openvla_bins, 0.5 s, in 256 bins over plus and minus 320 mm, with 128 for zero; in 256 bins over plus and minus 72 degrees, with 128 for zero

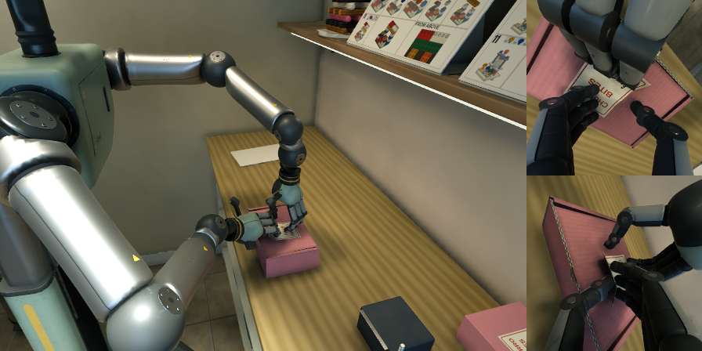R 21 156 979, 62 11 78, 68 -58 -45, 0, tips 0 -8 144, 23 4 146, 0 7 147, -23 5 145. L 61 135 1025, -7 84 54, -77 -39 51, 46, tips 0 33 145, 23 -30 146, 0 -31 146, -23 -30 146. Base. Camera 730, 0 -86 -50

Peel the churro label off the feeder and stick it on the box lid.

126 128 127 128 128 128 8 128 126 128 128 131 128 128 130 128 128 130 128 128 128 128 128 128 128 98 128 128 128 128 127 128 128 127 128 128 127 128 128 128 128
